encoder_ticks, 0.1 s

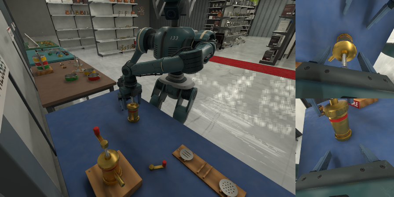R joints -3 40 -30 114 -109 35 -46, 383 -84 28, 41 78 -47, 89 -46 0, 84. L joints 92 14 -106 94 -89 75 -24, 430 7 112, 0 1 -100, -97 23 0, 82. Torso joints 399. Base. Camera 849 497 545, -64 -57 -52, -66 75 -1
2017,2508,1702,3345,812,2450,1528,84,3096,2206,843,3112,1033,2904,1776,82,399,0,0,2048

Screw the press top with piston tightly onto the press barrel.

2017,2508,1702,3345,812,2450,1528,84,3093,2209,846,3117,1028,2903,2086,82,399,0,0,2048
